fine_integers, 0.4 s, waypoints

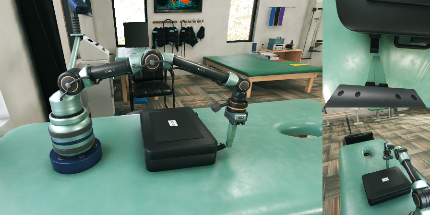R 564 -76 36, -6 1 -100, 4 100 1, 0. Camera 211 -653 451, 15 91 -38, 98 -17 -2
56372,-7573,3644,-659,-30796,-106,0

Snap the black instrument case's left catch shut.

56288,-8237,2818,-405,-30789,-97,2
